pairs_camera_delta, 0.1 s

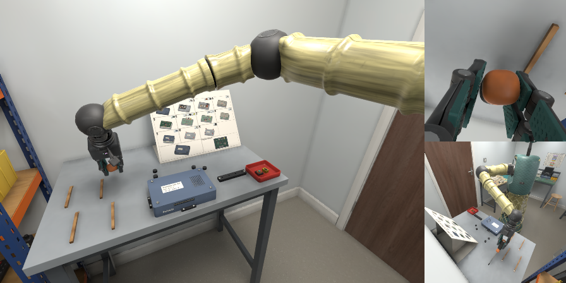R -352 86 685, -20 61 77, -91 18 -38, 33. Base. Camera 472, 1 -90 -44

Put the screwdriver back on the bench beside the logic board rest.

position x=+4 y=+29 z=+6 rotation rx=-5.8 ry=+1.2 rz=-2.5 grip=-6 | base forward=+0 left=+0 turn_left=+0.0
